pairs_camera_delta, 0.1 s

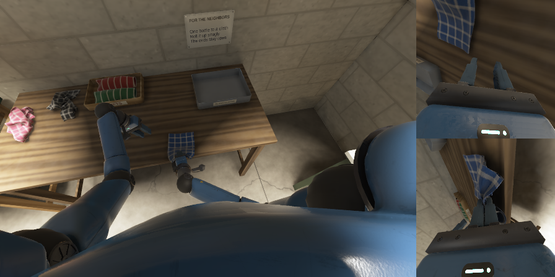R -146 83 846, -26 -43 86, 11 88 47, 7. L -329 -29 857, 41 36 84, -89 35 29, 39. Base. Camera 836, 0 -48 -88

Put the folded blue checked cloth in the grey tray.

R: position x=+2 y=-19 z=-16 rotation rx=-1.0 ry=-0.7 rz=-0.2 grip=-3 | L: position x=+0 y=+0 z=+0 | base forward=+0 left=+0 turn_left=+0.0
